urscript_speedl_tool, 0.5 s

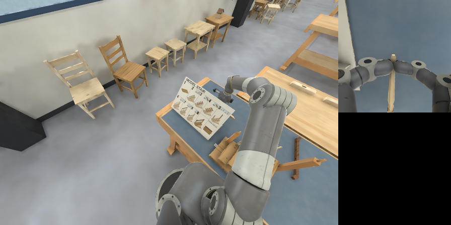R 423 813 576, 0 100 0, 74 0 67, 0, tips 0 -15 158, 30 100 173, 0 9 160, -30 109 170. Base. Camera 866, 0 84 54, 100 0 0

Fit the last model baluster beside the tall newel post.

speedl(in_tool([-0.012, -0.010, -0.068, 0.00, 0.00, -0.44]), a=5)
rq_move(255)
set_thumb([0.000, 0.000, 0.000])
set_index([0.000, 0.000, 0.000])
set_middle([0.000, 0.000, 0.000])
set_ring([0.000, 0.000, 0.000])
set_base([0.000, 0.000, 0.000])
